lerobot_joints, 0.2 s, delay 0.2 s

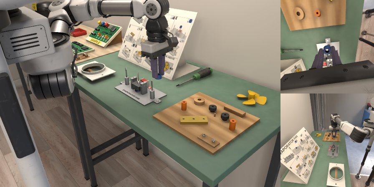R joints -67 105 75 128 69 92 16, 597 -4 112, 0 0 -100, -98 -18 0, 23. Torso joints 584. Base. Camera 96 -648 483, 48 73 -48, 82 -57 -6
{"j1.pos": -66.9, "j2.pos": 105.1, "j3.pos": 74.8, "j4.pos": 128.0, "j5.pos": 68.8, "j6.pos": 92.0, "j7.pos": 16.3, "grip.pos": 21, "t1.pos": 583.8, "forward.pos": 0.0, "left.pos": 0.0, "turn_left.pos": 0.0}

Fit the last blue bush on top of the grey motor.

{"j1.pos": -79.9, "j2.pos": 101.3, "j3.pos": 71.5, "j4.pos": 126.4, "j5.pos": 69.7, "j6.pos": 97.8, "j7.pos": 35.6, "grip.pos": 13, "t1.pos": 583.8, "forward.pos": 0.0, "left.pos": 0.0, "turn_left.pos": 0.0}
